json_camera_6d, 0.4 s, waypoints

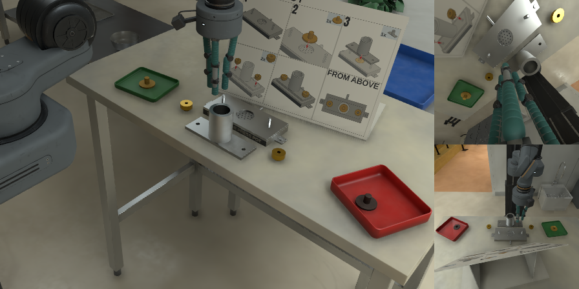R -1 -141 1189, -3 79 61, 75 42 -51, 24. Base. Camera 722, 4 -79 -61
{"arm": {"position": [-0.001, -0.141, 1.189], "rotation": [0.659, -0.442, 0.609, 0.751, 0.420, -0.509], "gripper": 0.024}, "base": [0.000, 0.000, 0.000]}

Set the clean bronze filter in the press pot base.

{"arm": {"position": [-0.123, -0.214, 1.271], "rotation": [0.659, -0.433, 0.615, 0.751, 0.424, -0.506], "gripper": 0.024}, "base": [0.000, 0.000, 0.000]}
